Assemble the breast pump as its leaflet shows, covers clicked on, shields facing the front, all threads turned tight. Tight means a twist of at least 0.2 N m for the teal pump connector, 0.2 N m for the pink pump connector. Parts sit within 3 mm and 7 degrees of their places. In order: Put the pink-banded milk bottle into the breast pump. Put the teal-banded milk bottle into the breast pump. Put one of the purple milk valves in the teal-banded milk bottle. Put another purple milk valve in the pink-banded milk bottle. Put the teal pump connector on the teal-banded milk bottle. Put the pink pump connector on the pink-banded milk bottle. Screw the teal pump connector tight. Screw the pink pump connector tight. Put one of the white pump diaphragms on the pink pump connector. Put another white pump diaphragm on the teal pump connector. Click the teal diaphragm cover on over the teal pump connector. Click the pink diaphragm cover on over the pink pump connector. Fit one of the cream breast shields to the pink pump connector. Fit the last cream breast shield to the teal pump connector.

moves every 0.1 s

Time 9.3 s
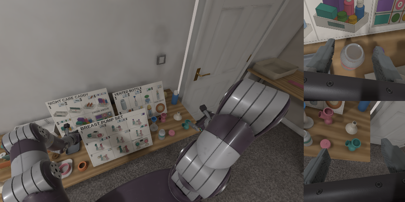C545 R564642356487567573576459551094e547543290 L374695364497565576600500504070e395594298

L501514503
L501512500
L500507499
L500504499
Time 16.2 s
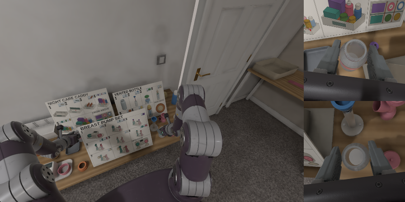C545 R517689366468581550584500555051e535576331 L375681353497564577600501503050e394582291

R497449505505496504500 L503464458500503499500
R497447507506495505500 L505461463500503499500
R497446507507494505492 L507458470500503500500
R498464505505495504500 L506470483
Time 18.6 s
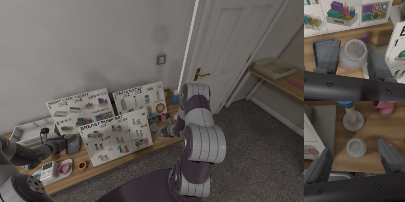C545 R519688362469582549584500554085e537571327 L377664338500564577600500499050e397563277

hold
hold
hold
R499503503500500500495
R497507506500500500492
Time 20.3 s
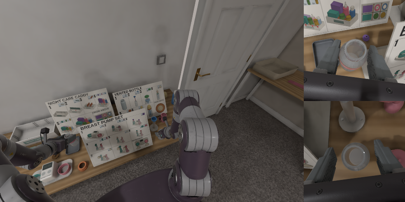C545 R516701367469582548584500554066e534584335 L377664338500564577600500499050e397563277

R501499500500500500492
R501499500500500500492
R501500499500500500492
R500500499501500500492
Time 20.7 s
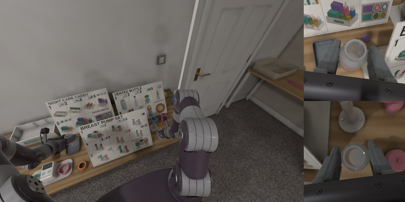C545 R516701367469582548584500554050e534584335 L377664338500564577600500499050e397563277

R500500499500500500492
hold
R500500499500500501492
hold
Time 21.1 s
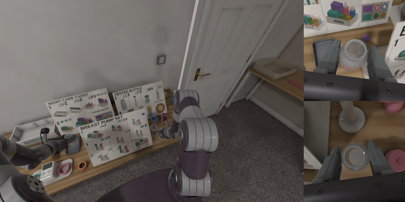C545 R516701367469582548584500554050e534584335 L377664338500564577600500499050e397563277

hold
R500494499500500500500 L501494493
R500487499 L501487485500501500500
R501475500501499501500 L503479475500503500500
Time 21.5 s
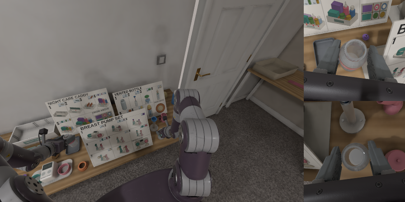C545 R516699366469582548585500553050e534582333 L377662335501564577600501499050e398561274

R501464501502498501500 L508475469500504500500
R500455503504497502500 L520478470500504500500
R499449505505496504500 L533484475500504499500
R498447506506495505500 L545491481500505499500
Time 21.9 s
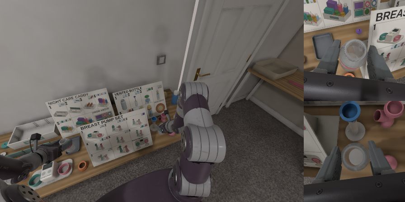C545 R516681368465578551582500557050e535567326 L385653324504564577600501494050e403552266

R498446507507494505500 L553495486500505500500
R498445507507494506500 L555497488499504500500
R498445506507494506500e504481486 L551497488500504499500e529494495
R498447505506494505500e504471476 L539498490500503499500e525498492
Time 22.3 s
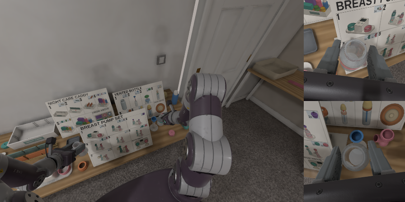C545 R514658371455570556578500563050e537552315 L406651319508564576599501489050e414547264

R498451505505495504500 L526499493e518499494
R498461504504496503500 L513499496500502500500e508499498
R499474502 Le502500500
R499487501501499501500
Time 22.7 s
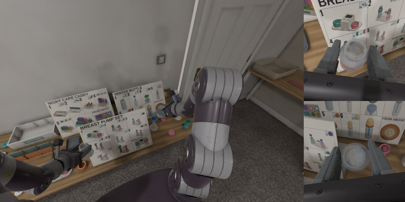C545 R513641373449565557574500567050e537544306 L413651317510564576599500486050e419547263

R500496501
hold
hold
hold
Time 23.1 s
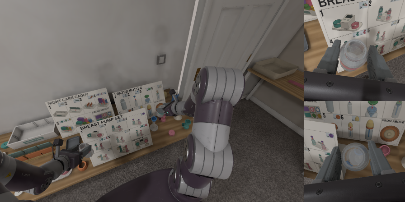C545 R513641373448564557574500568050e537543306 L413651317510564576599500486050e419547262

B499507500
B497518500
R497498497 B495531500
B493542500
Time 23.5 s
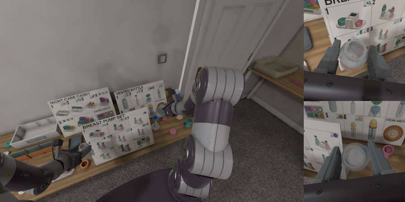C545 R512641373448564556574500568050e535543304 L412651316510564576599501486050e416547261

B492552501
B490558501
B490562500
B490564500
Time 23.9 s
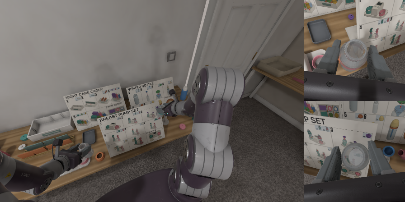C545 R513641373448564557574500568050e537543306 L413651317510564576599500486050e419547262

B490562500
B490557501
B491551501
B493540500
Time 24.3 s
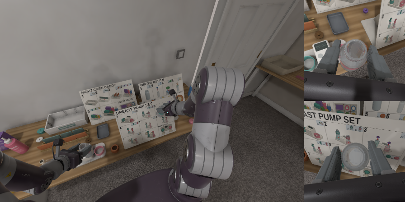C545 R514640373449564557574499567050e539543306 L413651317511564576599500486050e420547263

R503500501500500501500 B496529500
B498516500
hold
hold
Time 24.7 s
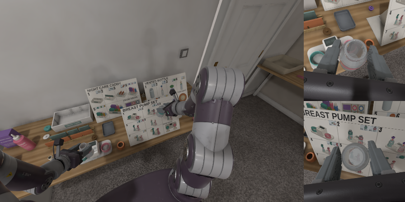C545 R514640374448564557574500567050e539544307 L414651318511564576599500486050e420547263

hold
hold
hold
hold
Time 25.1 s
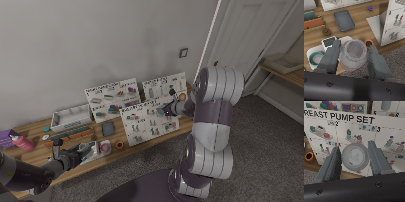C545 R513641373448564557574500567050e537543306 L413651317510564576599500486050e419547262

hold
hold
hold
R500503499e500504500 L500503499e500504500
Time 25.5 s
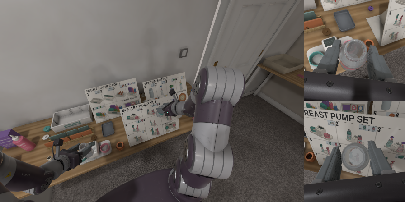C545 R513641373448564557574500567050e537543306 L413651317510564576599500486050e419547262

R500511499e500512500 L500511499e500512500
R500519499e500520501 L500520499e499520501
R500524499e500523502 L500524499e498524502
R500526499e501524503 L500525499e497525503
